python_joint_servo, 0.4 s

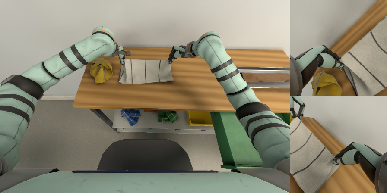R joints 42 35 -20 96 75 -82 47, 567 -132 922, -5 35 -94, 95 32 7, 0, tips 14 37 105, 17 44 106, 3 38 105. L joints 61 42 -48 100 70 -96 90, 560 115 921, -6 -8 -100, -100 2 6, 0, tips 13 -37 105, 20 -43 106, 3 -38 105. Torso joints 248. Base. Head 0 55. Camera 126 0 1355, 47 0 -88, 0 -100 0
right.servo_j([0.740, 0.607, -0.356, 1.684, 1.317, -1.431, 0.822])
right.gripper.move(0.000)
right.move_thumb(0.014, 0.037, 0.105)
right.move_index(0.017, 0.044, 0.106)
right.move_middle(0.003, 0.038, 0.105)
left.servo_j([1.059, 0.737, -0.843, 1.746, 1.229, -1.681, 1.564])
left.gripper.move(0.000)
left.move_thumb(0.013, -0.037, 0.105)
left.move_index(0.020, -0.043, 0.106)
left.move_middle(0.003, -0.038, 0.105)
torso.move(0.248)
base.move(0.000, 0.000, 0.000)
head.move(0.001, 0.959)

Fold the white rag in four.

right.servo_j([0.790, 0.553, -0.378, 1.499, 1.294, -1.365, 0.706])
right.move_thumb(0.015, 0.059, 0.096)
right.move_index(0.016, 0.026, 0.098)
right.move_middle(0.004, 0.033, 0.102)
left.servo_j([1.068, 0.673, -0.853, 1.567, 1.201, -1.581, 1.436])
left.move_thumb(0.015, -0.061, 0.095)
left.move_index(0.016, -0.028, 0.099)
left.move_middle(0.004, -0.032, 0.101)
head.move(-0.001, 0.959)
